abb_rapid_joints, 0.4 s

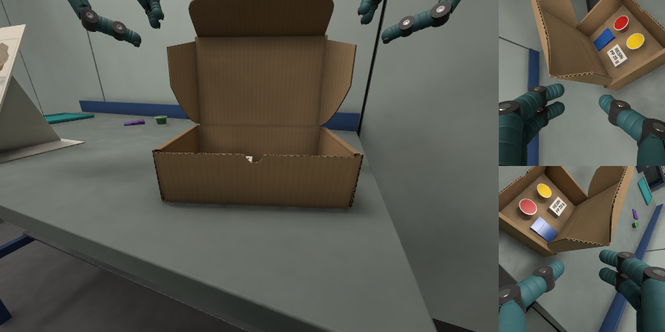R joints 77 63 -23 88 106 -81 -1, 575 -168 240, 22 71 -67, 65 40 64, 39, tips 0 -29 145, 12 28 147, -12 27 147. L joints 74 68 -22 90 108 -80 -1, 569 198 238, 26 -69 -68, -68 37 -63, 38, tips 0 28 146, 12 -28 147, -12 -27 147. Torso joints 439. Base. Head 4 22. Camera 197 6 154, 92 6 -38, 6 -100 0
T_ROB_R: MoveAbsJ [77.2,62.6,-23.0,88.3,105.6,-81.5,-1.4], vmax, fine, tool0;
T_ROB_R: g_MoveTo 38.9;
T_ROB_R: Set_thumb [0.0,-28.6,145.5];
T_ROB_R: Set_index [11.5,27.5,146.6];
T_ROB_R: Set_middle [-11.5,27.4,146.7];
T_ROB_L: MoveAbsJ [74.3,67.5,-22.2,90.4,107.6,-79.9,-0.6], vmax, fine, tool0;
T_ROB_L: g_MoveTo 38.5;
T_ROB_L: Set_thumb [0.0,28.1,145.6];
T_ROB_L: Set_index [11.5,-27.6,146.6];
T_ROB_L: Set_middle [-11.5,-27.3,146.5];
Set_torso [439.0];
Set_base [0.0,0.0,0.0];
Set_head [3.5,22.2];

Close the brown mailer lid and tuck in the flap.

T_ROB_R: MoveAbsJ [79.4,56.9,-22.8,66.8,118.5,-89.1,13.1], vmax, fine, tool0;
T_ROB_R: g_MoveTo 39.1;
T_ROB_R: Set_thumb [0.0,-29.0,145.9];
T_ROB_R: Set_index [11.5,27.2,146.5];
T_ROB_R: Set_middle [-11.5,27.9,146.9];
T_ROB_L: MoveAbsJ [76.1,61.8,-22.6,69.5,120.7,-87.7,13.5], vmax, fine, tool0;
T_ROB_L: g_MoveTo 39.0;
T_ROB_L: Set_thumb [0.0,28.4,145.7];
T_ROB_L: Set_index [11.5,-28.0,146.5];
T_ROB_L: Set_middle [-11.5,-28.0,147.0];
Set_base [0.0,-0.1,0.0];
Set_head [3.5,22.0];
